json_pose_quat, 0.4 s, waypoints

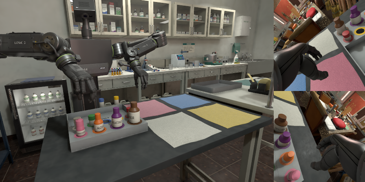R 570 -213 191, 0 1 -100, 91 41 0, 41, tips 12 12 105, 20 66 105, 5 66 105, -9 34 56, -18 33 50. L 414 140 149, 0 0 -100, -100 -1 0, 42, tips 12 -12 104, 20 -67 105, 5 -67 105, -9 -33 56, -18 -33 50. Base. Camera 1074 -366 327, -78 57 -23, 60 80 -4
{"right": {"position": [0.570, -0.213, 0.191], "rotation": [0.001, -0.542, -0.840, -0.004], "gripper": 0.041, "thumb": [0.012, 0.012, 0.105], "index": [0.020, 0.066, 0.105], "middle": [0.005, 0.066, 0.105], "ring": [-0.009, 0.034, 0.056], "little": [-0.018, 0.033, 0.050]}, "left": {"position": [0.414, 0.140, 0.149], "rotation": [0.001, -0.711, 0.704, 0.000], "gripper": 0.042, "thumb": [0.012, -0.012, 0.104], "index": [0.020, -0.067, 0.105], "middle": [0.005, -0.067, 0.105], "ring": [-0.009, -0.033, 0.056], "little": [-0.018, -0.033, 0.050]}, "base": [0.000, 0.000, 0.000]}

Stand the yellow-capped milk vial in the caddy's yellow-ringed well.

{"right": {"position": [0.570, -0.223, 0.191], "rotation": [0.001, -0.541, -0.841, -0.003], "ring": [-0.009, 0.034, 0.054], "little": [-0.018, 0.033, 0.049]}, "left": {"position": [0.412, 0.134, 0.147], "rotation": [0.001, -0.709, 0.705, 0.000], "thumb": [0.012, -0.011, 0.104], "index": [0.020, -0.066, 0.105], "little": [-0.018, -0.033, 0.049]}}
